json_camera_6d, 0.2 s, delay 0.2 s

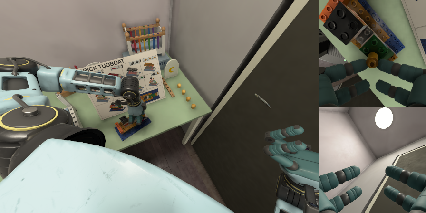R 264 46 197, -37 -78 -51, 75 8 -66, 34, tips 19 -25 109, 19 25 109, -19 25 110, -19 -25 110. L -108 52 634, 0 54 84, 14 -83 53, 11, tips 19 13 109, 19 -14 109, -19 -12 109, -19 12 109. Base. Head 29 57. Camera 660, 0 -54 -84
{"right": {"position": [0.264, 0.046, 0.197], "rotation": [-0.549, 0.624, -0.556, 0.751, 0.076, -0.656], "gripper": 0.034, "thumb": [0.019, -0.025, 0.109], "index": [0.019, 0.025, 0.109], "middle": [-0.019, 0.025, 0.110], "ring": [-0.019, -0.025, 0.110]}, "left": {"position": [-0.108, 0.052, 0.634], "rotation": [-0.989, -0.120, 0.080, 0.145, -0.833, 0.534], "gripper": 0.011, "thumb": [0.019, 0.013, 0.109], "index": [0.019, -0.014, 0.109], "middle": [-0.019, -0.012, 0.109], "ring": [-0.019, 0.012, 0.109]}, "base": [0.000, 0.000, 0.000], "head": [0.499, 1.000]}

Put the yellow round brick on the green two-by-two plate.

{"right": {"position": [0.263, 0.046, 0.197], "rotation": [-0.549, 0.624, -0.556, 0.751, 0.076, -0.656], "gripper": 0.034, "thumb": [0.019, -0.025, 0.110], "index": [0.019, 0.025, 0.110], "middle": [-0.019, 0.025, 0.110], "ring": [-0.019, -0.025, 0.110]}, "left": {"position": [-0.107, 0.051, 0.635], "rotation": [-0.990, -0.120, 0.080, 0.144, -0.833, 0.534], "gripper": 0.009, "thumb": [0.019, 0.012, 0.108], "index": [0.019, -0.013, 0.109], "middle": [-0.019, -0.012, 0.109], "ring": [-0.019, 0.012, 0.108]}, "base": [0.000, 0.000, 0.000], "head": [0.499, 1.000]}
